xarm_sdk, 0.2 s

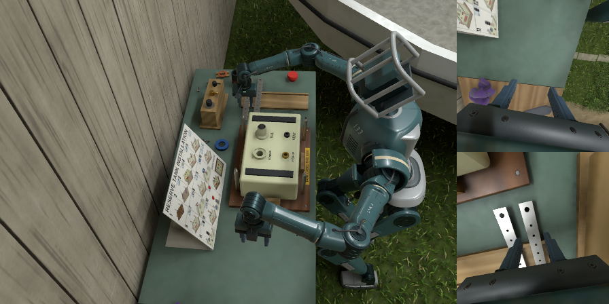R 575 -373 53, 0 0 -100, 100 0 0, 44. L 450 469 292, 0 0 -100, -99 10 0, 64. Base. Camera 354 1143 1593, 14 -61 -78, -99 -12 -8
right.set_servo_cartesian([575.2, -372.6, 52.5, 180.0, 0.0, 89.8])
right.set_gripper_position(337)
left.set_servo_cartesian([450.3, 468.6, 292.0, 179.9, 0.2, -95.8])
left.set_gripper_position(491)
base.move(0.0, 0.0, 0.0)

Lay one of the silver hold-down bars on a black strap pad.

right.set_servo_cartesian([575.2, -372.6, 48.5, 180.0, 0.0, 89.8])
left.set_servo_cartesian([450.3, 468.6, 292.0, 180.0, 0.3, -95.9])
base.move(-0.1, -0.1, 0.0)
